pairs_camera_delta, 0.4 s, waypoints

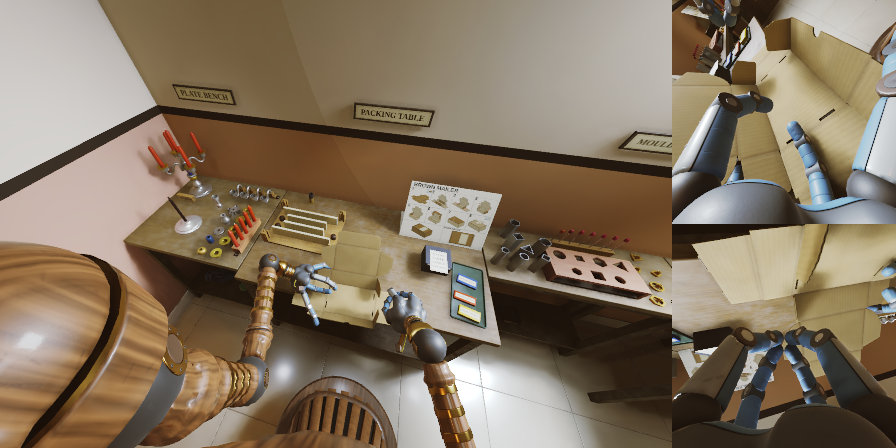R 222 283 858, -6 -11 99, -50 -85 -13, 10, tips 0 -15 179, 15 0 179, 0 15 179, -15 0 179. L -27 287 978, 87 44 22, -23 75 -62, 195, tips 0 148 155, 35 0 179, 0 -102 179, -20 0 179. Base. Camera 1755, 0 -66 -75

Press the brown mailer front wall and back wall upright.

R: position x=+0 y=+0 z=+0 grip=-1 thumb thumb_x=+0 thumb_y=+0 thumb_z=+1 index index_x=+0 index_y=+0 index_z=+0 middle middle_x=+0 middle_y=+0 middle_z=+0 ring ring_x=+0 ring_y=+0 ring_z=+0 | L: position x=+0 y=+2 z=+2 rotation rx=+1.3 ry=+0.2 rz=-0.5 thumb thumb_x=+0 thumb_y=+0 thumb_z=+0 index index_x=+0 index_y=+0 index_z=+0 middle middle_x=+0 middle_y=+0 middle_z=+1 ring ring_x=-1 ring_y=+0 ring_z=+0 | base forward=+0 left=+0 turn_left=+0.0
